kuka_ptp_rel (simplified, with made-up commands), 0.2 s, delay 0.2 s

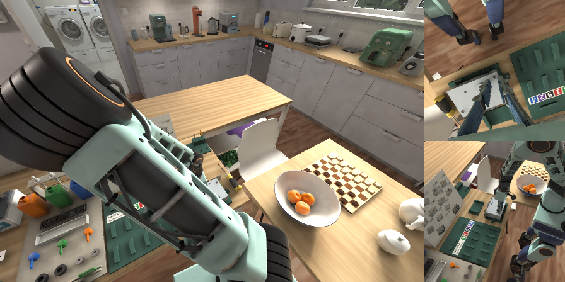R joints -57 39 -52 141 69 32 126, 327 45 103, 1 0 -100, 1 100 0, 20. Torso joints 430. Base. Camera -4 104 771, 67 -27 -69, -37 -93 0

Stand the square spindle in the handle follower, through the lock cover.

PTP_REL {A1 5.81, A2 2.44, A3 2.19, A4 -6.89, A5 -3.53, A6 2.39, A7 -7.62}
